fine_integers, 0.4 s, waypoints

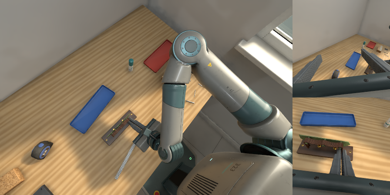R 453 76 36, 70 11 -71, 15 -99 0, 4. L 519 514 291, 65 -69 -31, -63 -72 29, 128. Camera 395 148 705, 15 -30 -94, -63 -76 14
45348,7620,3608,-28401,-2117,-11776,422,51916,51439,29131,20656,-5322,13060,12800

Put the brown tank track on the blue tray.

45489,5595,6037,-28456,-2153,-11737,0,51922,51397,29163,20655,-5332,13068,12800
